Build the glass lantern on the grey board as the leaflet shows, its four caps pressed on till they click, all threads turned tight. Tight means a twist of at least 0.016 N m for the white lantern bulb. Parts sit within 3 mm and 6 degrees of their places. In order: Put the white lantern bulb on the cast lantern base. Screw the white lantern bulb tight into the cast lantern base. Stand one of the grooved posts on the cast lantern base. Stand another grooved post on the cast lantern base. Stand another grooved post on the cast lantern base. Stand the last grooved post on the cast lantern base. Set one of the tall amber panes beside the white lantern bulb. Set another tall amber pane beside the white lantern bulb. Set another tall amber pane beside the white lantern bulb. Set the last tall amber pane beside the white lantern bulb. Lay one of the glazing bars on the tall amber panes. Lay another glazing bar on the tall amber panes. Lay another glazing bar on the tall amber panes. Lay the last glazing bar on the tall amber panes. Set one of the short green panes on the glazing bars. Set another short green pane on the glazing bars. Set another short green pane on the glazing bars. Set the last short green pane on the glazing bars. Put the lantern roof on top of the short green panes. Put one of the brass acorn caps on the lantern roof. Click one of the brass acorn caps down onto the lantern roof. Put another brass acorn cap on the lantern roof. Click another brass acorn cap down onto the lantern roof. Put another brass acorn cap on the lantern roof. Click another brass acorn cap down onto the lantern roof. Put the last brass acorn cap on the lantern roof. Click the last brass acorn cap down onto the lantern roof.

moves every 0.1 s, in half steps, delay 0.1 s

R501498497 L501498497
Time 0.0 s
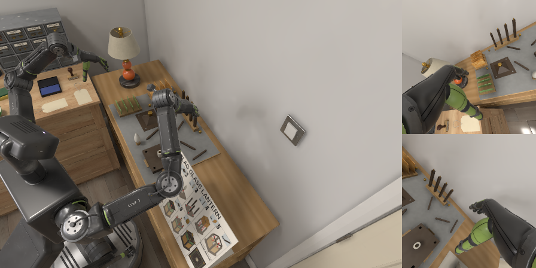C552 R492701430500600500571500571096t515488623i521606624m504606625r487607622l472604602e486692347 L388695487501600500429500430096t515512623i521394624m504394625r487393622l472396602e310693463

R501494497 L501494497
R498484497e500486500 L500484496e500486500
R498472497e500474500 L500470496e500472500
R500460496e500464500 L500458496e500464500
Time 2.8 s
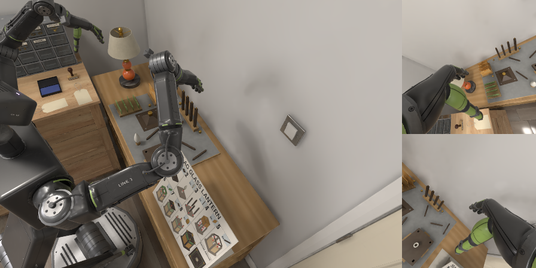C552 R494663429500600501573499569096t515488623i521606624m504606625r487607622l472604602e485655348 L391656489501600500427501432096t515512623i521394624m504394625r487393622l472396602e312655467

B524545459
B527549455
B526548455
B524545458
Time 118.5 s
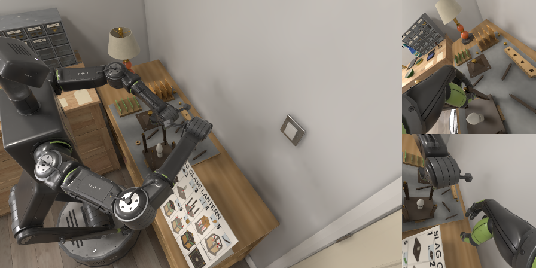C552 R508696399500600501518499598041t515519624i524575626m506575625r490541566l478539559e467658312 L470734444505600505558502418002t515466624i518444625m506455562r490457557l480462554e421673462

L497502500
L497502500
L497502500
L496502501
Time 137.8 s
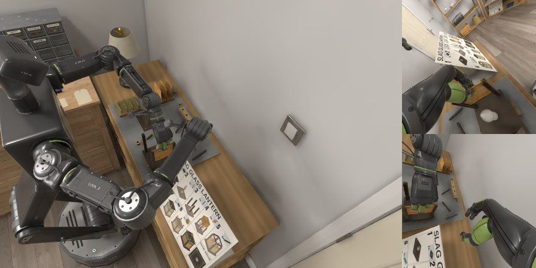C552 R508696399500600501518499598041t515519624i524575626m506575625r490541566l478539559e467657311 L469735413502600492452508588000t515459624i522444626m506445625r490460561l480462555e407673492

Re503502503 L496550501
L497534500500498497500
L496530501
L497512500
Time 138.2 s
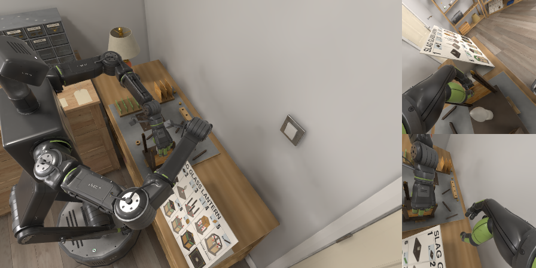C552 R508696399500600501518499598041t515519624i524575626m506575625r490541566l478539559e467658311 L469748413502600492452508587000t515459624i522444626m506445625r490460561l480462555e407680491

L497508500500500500500
L497502500
hold
hold
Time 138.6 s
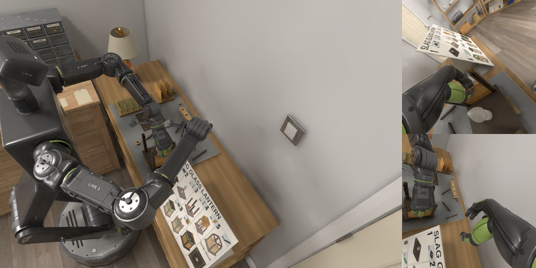C552 R508696399500600501518499598041t515519624i524575626m506575625r490541566l478539559e467658311 L469750413502600492452508587000t515459624i522444626m506445625r490460561l480462555e407682490

Lt501493498i499503499m500504498
Lt500498499i500501499m500501499
Lt500501500i500499500m500499500
Lt500503500i500497500m500497500
Lt500505500i500495500m500495500
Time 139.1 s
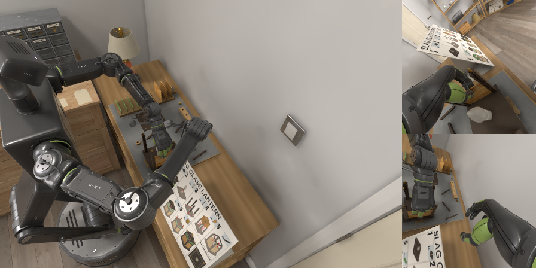C552 R508696399500600501518499598041t515519624i524575626m506575625r490541566l478539559e467658311 L469750413502600492452508587002t514460625i522444626m506444625r490460561l480462555e407682490

Lt500508500i500494500m500494500r500500502l500500502
Lt500506500i501497500m500496500l500500503
Lm500499500
Li501501500m500501500r500500502l500499503
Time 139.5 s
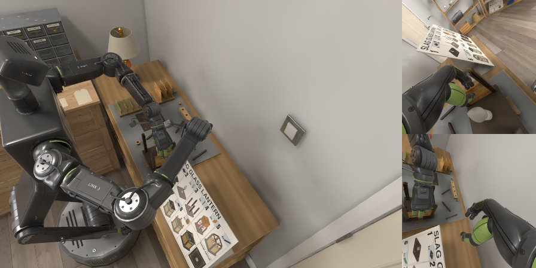C552 R508696399500600501518499598041t515519624i524575626m506575625r490541566l478539559e467658311 L469750413502600492452508587014t514467625i523438626m506438625r490460563l479462557e407682491

Lr500500502l500500501
Lr500500502l500500501
Lr500500502l500500501
hold
L497496500
L497480500
L497458503
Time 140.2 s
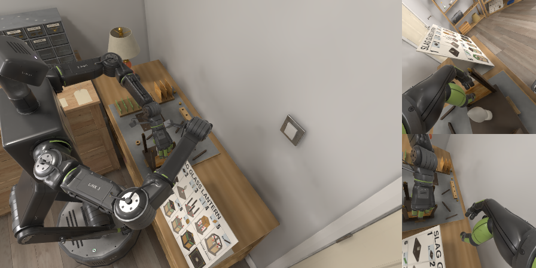C552 R508696399500600501518499598041t515519624i524575626m506575625r490541566l478539559e467658311 L469750413502600492452508587013t515468625i524439626m506439625r490460566l479461559e407682491

Re500500500 L497428503e497458506
Re500500500 L496408504e496444507
L496416513500496500500e489448511
Re500498503 L493434530499490501500
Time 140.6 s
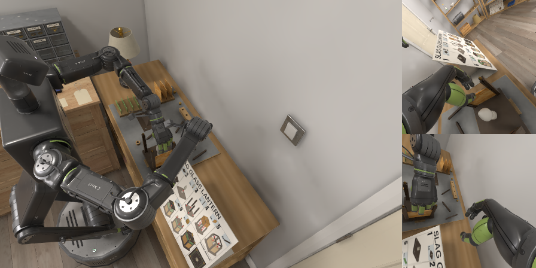C552 R508696399500600501518499598041t515519624i524575626m506575625r490541566l478539559e467658311 L469738413503600492452508587013t515468625i524439626m506439625r490460566l479461560e406673492

L486454562500478503500
L485466596501466501500
L481484614501460501500
L480488616501458501500
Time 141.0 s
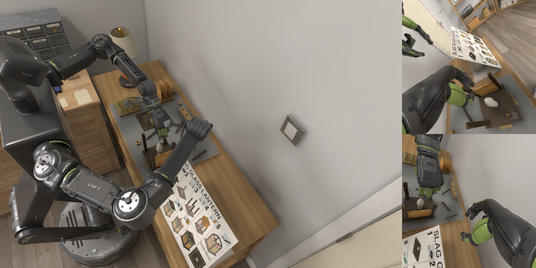C552 R508696399500600501518499598041t515519624i524575626m506575625r490541566l478539559e467657311 L467725427503600493438507578013t515468625i524439626m506439625r490460566l479461560e397663500

L480492613501460501500
L481494612501460501500e435480536
L481498614501460501500e435480531
L481500617501458501500
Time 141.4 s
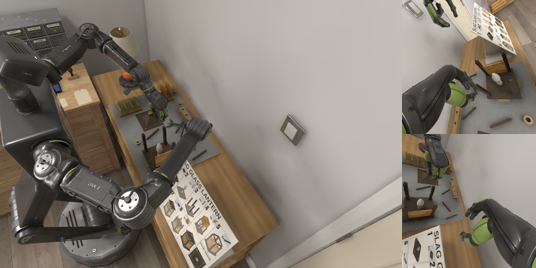C552 R508696399500600501518499598041t515519624i524575626m506575625r490541566l478539559e466658311 L464723449504600494419507558013t515468625i524439626m506439625r490460566l479461560e381658511

L481504617501458501500
L480504613503460500500
L480508616503460500500e449500517
L481510614503460500500e456500513
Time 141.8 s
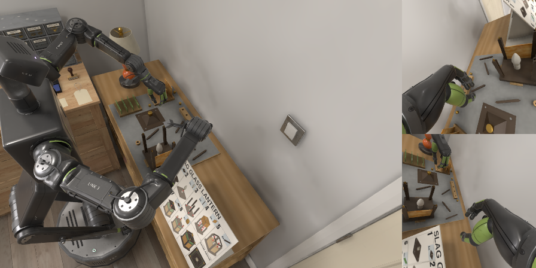C552 R508696399500600501518499598041t515519624i524575626m506575625r490541566l478539559e466658311 L460724475504600496405506530013t515468625i524439626m506439625r490460566l479461560e367657517

L481512612503460500500e463508511
L480516613501458499500e467514510
L481520614501458499500e472516508
L481524612501460499500e483516506
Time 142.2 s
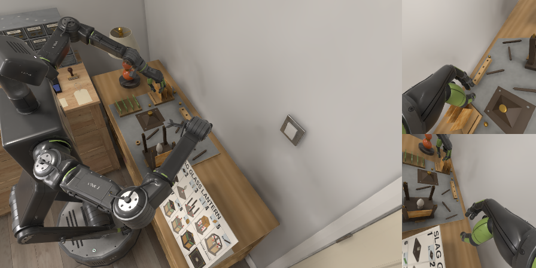C552 R508696399500600501518499598041t515519624i524575626m506575625r490541566l478539559e466657311 L456728504506600499400506495013t515468625i524439626m506439625r490460566l479461560e358659520

L481532609501460499500
L483538605501462499500
L485550596501466499500e503542506
L487558581501470499500
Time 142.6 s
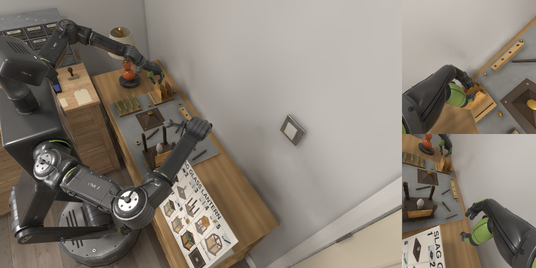C552 R508696399500600501518499598041t515519624i524575626m506575625r490541566l478539559e466658311 L453734525506600500405506469013t515468625i524439626m506439625r490460566l479461560e354663521

L490552549501482499500
L496538518501492499500
L499518504
hold
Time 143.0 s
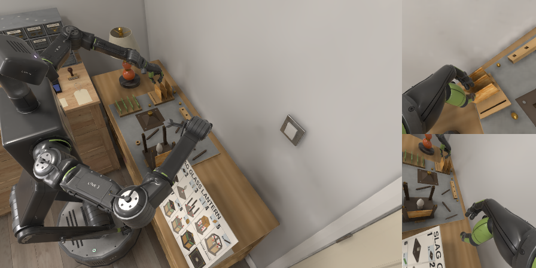C552 R508696400500600501518499598041t515519624i524575626m506575625r490541566l478539559e467657311 L451747541507600501413507451013t515468625i524439626m506439625r490460566l479461560e355671522

hold
hold
hold
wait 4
L499498496
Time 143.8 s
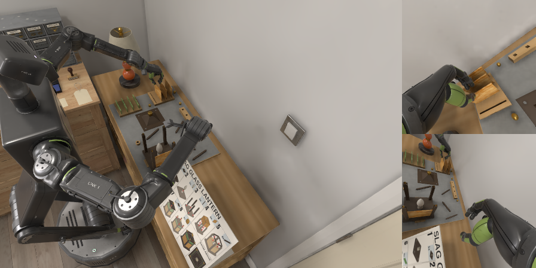C552 R508696399500600501518499598041t515519624i524575626m506575625r490541566l478539559e466657311 L451747541507600502413507451013t515468625i524439626m506439625r490460566l479461560e356671522

hold
hold
hold
L500504492
L501510484
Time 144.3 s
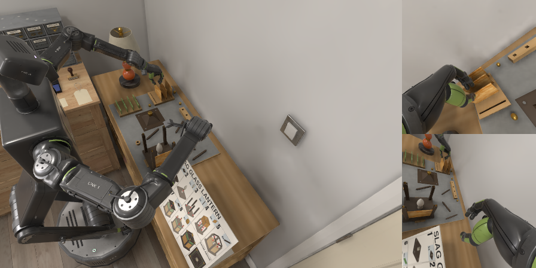C552 R508696399500600501518499598041t515519624i524575626m506575625r490541566l478539559e466657311 L451747540507600502413507451013t515468625i524439626m506439625r490460566l479461560e356671522

L503520483
L503528486501500501500
L500528492
L497520497
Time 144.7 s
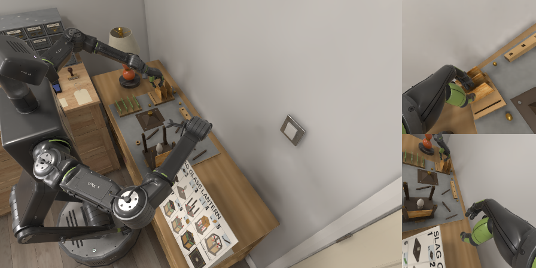C552 R508696399500600501518499598041t515519624i524575626m506575625r490541566l478539559e466657311 L452752537506600502413507452013t515468625i524439626m506439625r490460566l479461560e358673521

L497510497
L497502497
hold
hold
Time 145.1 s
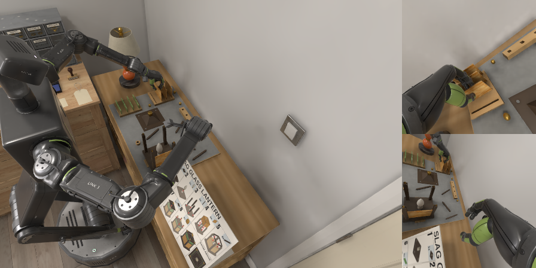C552 R508696400500600501518499598041t515519624i524575626m506575625r490541566l478539559e466657311 L452755537506600502413507451013t515468625i524439626m506439625r490460566l479461560e358675521

Lt500494500i500506500m500505500
hold
Li500506500m500505500
Lt500495500i500507500m500505500
Lt500495500m500505500
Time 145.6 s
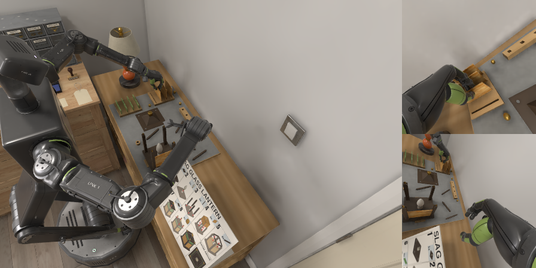C552 R508696399500600501518499598041t515519624i524575626m506575625r490541566l478539559e466657311 L452755537506600502413507451003t515462625i524445626m506444625r490460566l479461560e358675521

Lt501498499i500503499m500501500
Lt501491497i498504498m499502498r500499499l500499499
Lt502484493i498507496m499505496r500500497l501500497
Lt502480492i497509496m499507496
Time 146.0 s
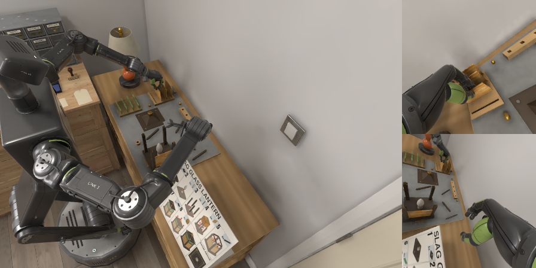C552 R508696399500600501518499598041t515519624i524575626m506575625r490541566l478539559e466657311 L452755537506600502413507451000t515462625i524447626m506446625r490460566l479461559e358675521

Lt502482493i498510496r500500497l501500497
Li497511496m500508496r500500497l500500497
hold
Lr499500497l500500498
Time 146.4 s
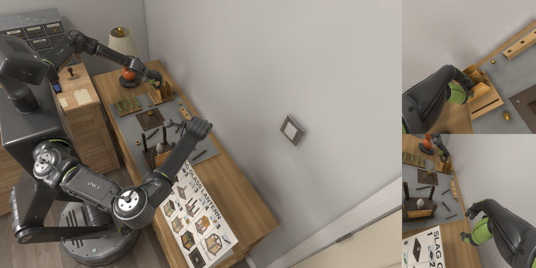C552 R508696400500600501518499598041t515519624i524575626m506575625r490541566l478539559e466657311 L452755537506600502413507451000t515460624i524447626m506447625r491460562l479461556e358675521

Lt502482493r499500497l500499498
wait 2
Lr500499499l501501501
Lr500499499
hold
Ll501501501
hold
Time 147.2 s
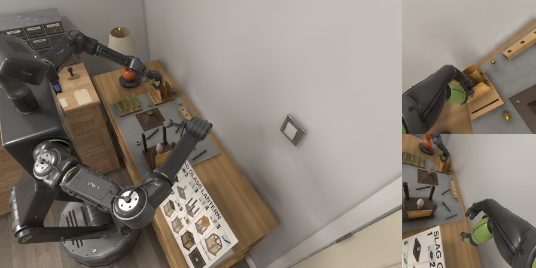C552 R508696399500600501518499598041t515519624i524575626m506575625r490541566l478539559e466657311 L452755537506600502413507451000t515460624i523447626m507447625r490459558l479462554e358675521

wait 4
L499492499
L499486499
L499480499
L499474499e499484499
L499450496e494472500
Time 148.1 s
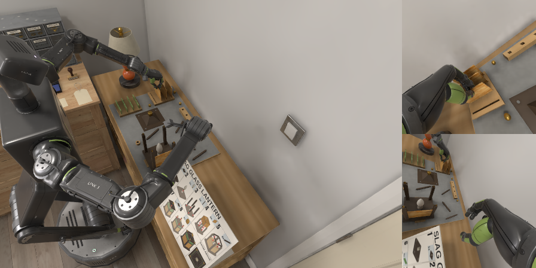C552 R508696400500600501518499598041t515519624i524575626m506575625r490541566l478539559e466657311 L452753537506600502413507451000t515460624i523447626m507447625r490459558l479462554e358674521

L499424487e486464500
L499408467e483464500
L499404445e484462499
L502410425e496460496
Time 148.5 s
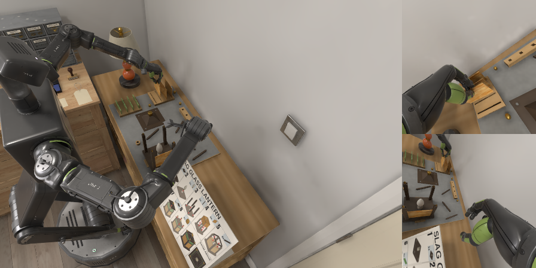C552 R508696400500600501518499598041t515519624i524575626m506575625r490541566l478539559e466658311 L452741535506600503413507451000t514460624i523447626m507447625r490459558l479462554e354667521

L502424411e503466494
L502434402e513470493
L502446397e524468490
L502452391e533466487
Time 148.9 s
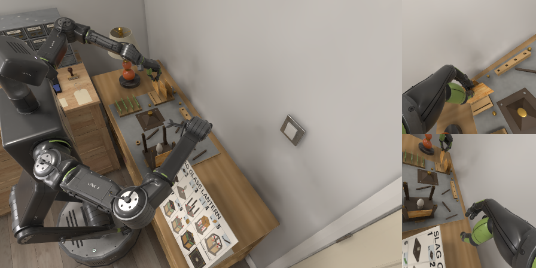C552 R508696399500600501518499598041t515519624i524575626m506575625r490541566l478539559e466658311 L452721515506600503413507452000t514460624i523447626m507447625r490459558l479462554e354659520

L502458388499500499500e541470485
L502464388e548470480
L501468387e561470473
L501472387e565468469
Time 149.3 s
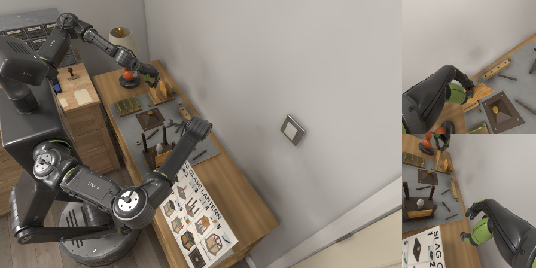C552 R508696399500600501518499598041t515519624i524575626m506575625r490541566l478539559e467658311 L453713494507600502413507451000t514460624i523447626m507447625r490459558l479462554e362652517

L502476385e571466461
L499482385e574466452
L499482385
L499484385
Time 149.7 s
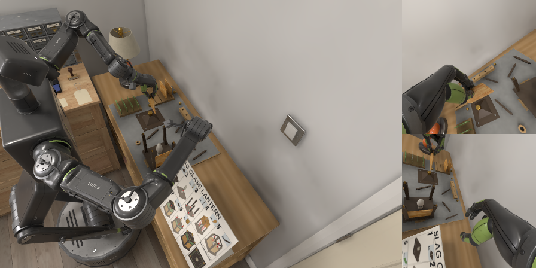C552 R508696399500600501518499598041t515519624i524575626m506575625r490541566l478539559e467658311 L453708466506600503413507451000t514460624i523447626m507447625r490459558l479462554e377645509

L501490384
L499492385e575478420
L499494385e571480413
L499498391e564488411
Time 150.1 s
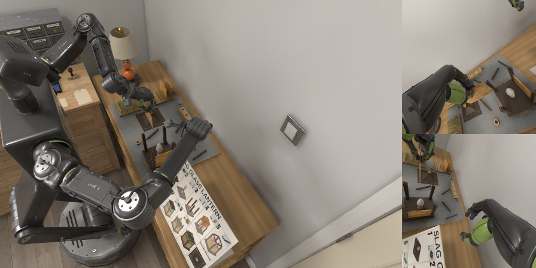C552 R508696399500600501518499598041t515519624i524575626m506575625r490541566l478539559e466658311 L453706440506600503413506451000t514460624i523447626m507447625r490459558l479462554e394639493

L499504400e556496414
L499510431
L497512463
L496506487
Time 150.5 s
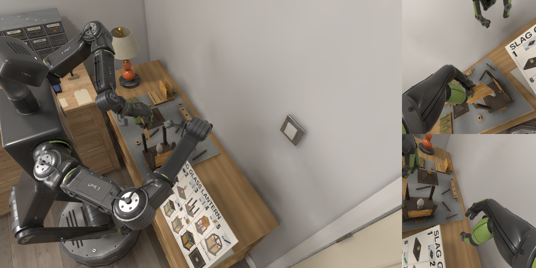C552 R508696399500600501518499598041t515519624i524575626m506575625r490541566l478539559e467657311 L454707419506600503413506451000t514460624i523447626m507447625r490459558l479462554e406638476

L496500499
L497498500
hold
hold
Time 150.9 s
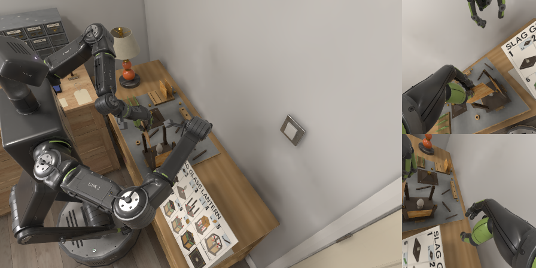C552 R508696399500600501518499598041t515519624i524575626m506575625r490541566l478539559e467657312 L454708417506600503413506451000t514460624i523447626m507447625r490459558l479462554e407638474

hold
L496498501500498500500
hold
hold
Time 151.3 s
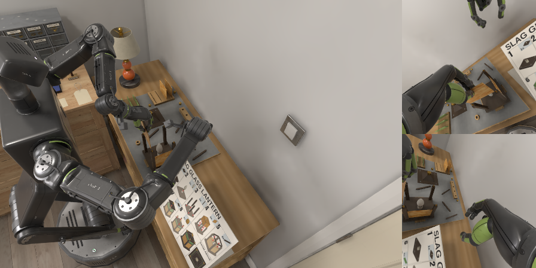C552 R508696399500600501518499598041t515519624i524575626m506575625r490541566l478539559e467657311 L454708417506600503413506451000t514460624i523447626m507447625r490459558l479462554e407638474

hold
hold
L497498503
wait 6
L499504499500498500500
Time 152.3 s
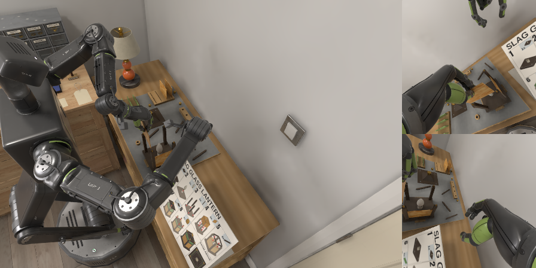C552 R508696399500600501518499598041t515519624i524575626m506575625r490541566l478539559e467657311 L454708417506600503413506451000t514460624i523447626m507447625r490459558l479462554e407638474

L499512496500494503500
L497514497500494503500
L497514500e511522500
L499512501500498500500e511528506
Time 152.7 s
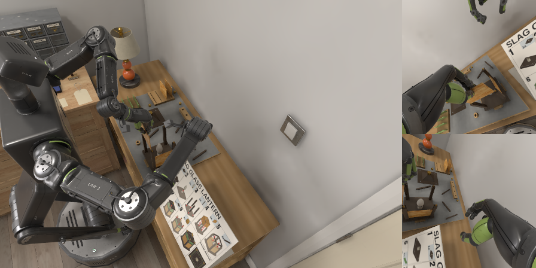C552 R508696399500600501518499598041t515519624i524575626m506575625r490541566l478539559e467657311 L454711416504600503415505448000t514460624i523447626m507447625r490459558l479462554e409640472

L499508504e510526504
L500506506
L500506503
L500504500
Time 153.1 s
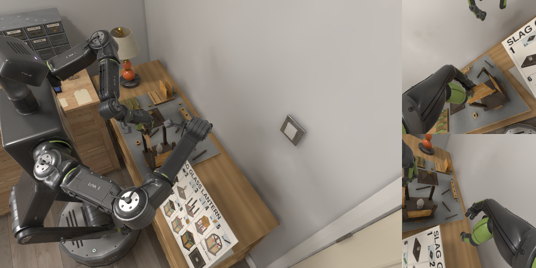C552 R508696399500600501518499598041t515519624i524575626m506575625r490541566l478539559e467657312 L454714417504600503415505447000t514460624i523447626m507447625r490459558l479462554e411645474

L497502497
L494500497e504510499
L493500499e506518503
L493502501e506520506
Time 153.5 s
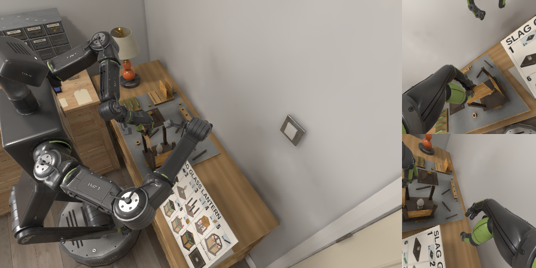C552 R508696399500600501518499598041t515519624i524575626m506575625r490541566l478539559e467657311 L454714416504600503415505447000t514460624i523447626m507447625r490459558l479462554e411646474

L494502506e504518507
L497502503e504514504
L499502501
L500500500
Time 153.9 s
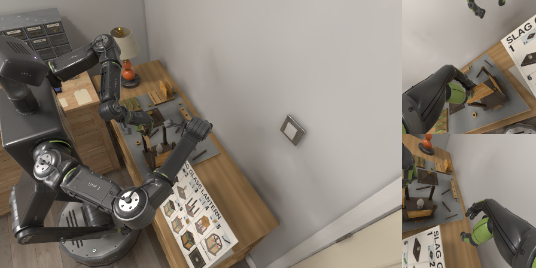C552 R508696399500600501518499598041t515519624i524575626m506575625r490541566l478539559e467657311 L454715417504600503415505447000t514460624i523448626m507447625r490459558l479462554e412650475

hold
hold
hold
hold
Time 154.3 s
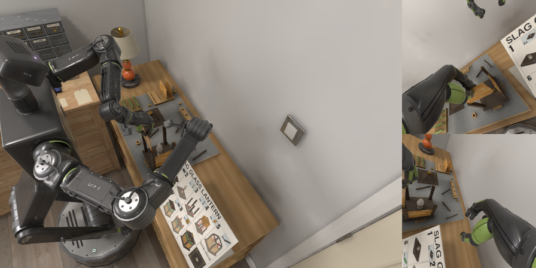C552 R508696399500600501518499598041t515519624i524575626m506575625r490541566l478539559e467657311 L454715417504600503415505447000t514460624i523447626m507447625r490459558l479462554e412650475

L500504503t501489497i499506498m499505498
L501510504
L499514501t501489496
L496514501
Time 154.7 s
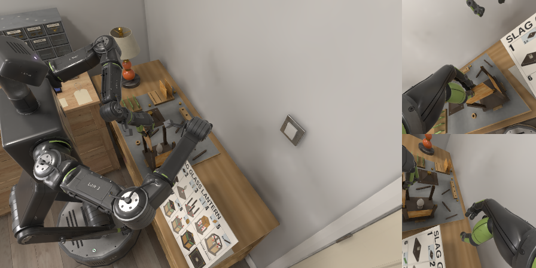C552 R508696399500600501518499598041t515519624i524575626m506575625r490541566l478539559e467657311 L455717417504600503415505447000t514460625i524447626m507446625r490459558l479462554e412651475

L493514499
L492514497t501491497i498505498m500505498e507524499
L492518497e508534500
L493520499e508536500
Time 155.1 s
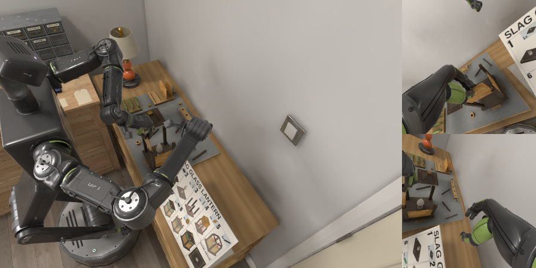C552 R508696399500600501518499598041t515519624i524575626m506575625r490541566l478539559e467657311 L454721417504600503415505447000t514460624i523447626m507446625r490459558l479462554e414654475

L497526500e508542503
L500532503e507548504
L501542504e506548503
L500550503e506556500
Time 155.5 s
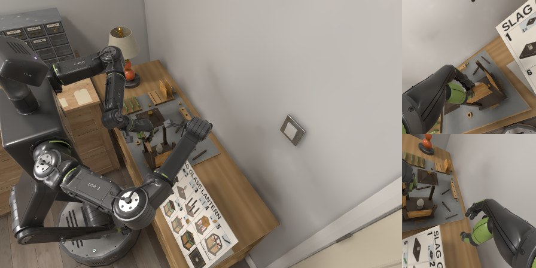C552 R508696399500600501518499598041t515519624i524575626m506575625r490541566l478539559e467657311 L454728417504600502415505447000t514460624i523447626m507446625r490459558l479462554e415663476

L497558500e506572500
L496562501e500572500
L496558501e497564500
L496548501e497546497
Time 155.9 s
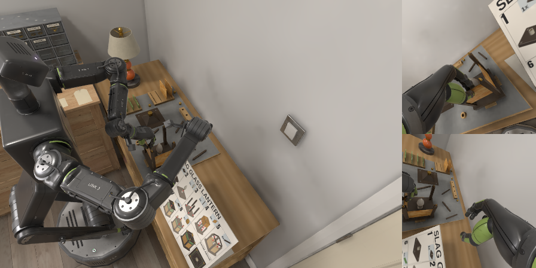C552 R508696399500600501518499598041t515519624i524575626m506575625r490541566l478539559e467658311 L454741417504600502415504447000t514460624i523447626m507446625r490459558l479462554e416678476

L496540501e497540494
L497526500e496532499
L497516500
L497508500
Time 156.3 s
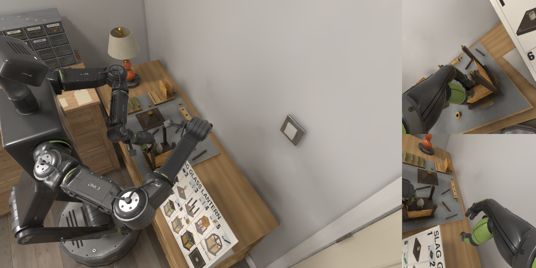C552 R508696399500600501518499598041t515519624i524575626m506575625r490541566l478539559e467657311 L454749417504600502415505447000t514460624i523447626m507446625r490459558l479462554e415687476

L497502500
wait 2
Lt501495499i499503499m500502499
Lt500499500i500501500m500501500
Lt500502500i500498500m500498500
Lt500504500i500495500m500496500
Lt500507499i500491499m500493499r500500502l500500501
